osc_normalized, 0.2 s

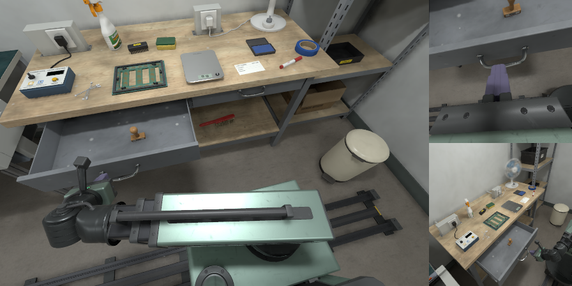R 282 436 795, 77 0 -64, 0 -100 0, 0. Base. Camera 22 154 1310, 52 -12 -85, -23 -97 0

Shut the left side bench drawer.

[-0.001, 0.000, -0.123, 0.000, -0.006, 0.000, 1.00, 0.000, 0.000, 0.000]
